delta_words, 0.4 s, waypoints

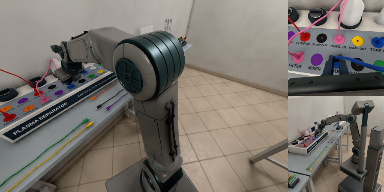R -384 333 460, -58 77 27, 43 1 90, 12. Base. Camera 451, 0 69 73, 100 0 0

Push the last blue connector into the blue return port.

R down 10 tipaway 0 close 12 B500500500
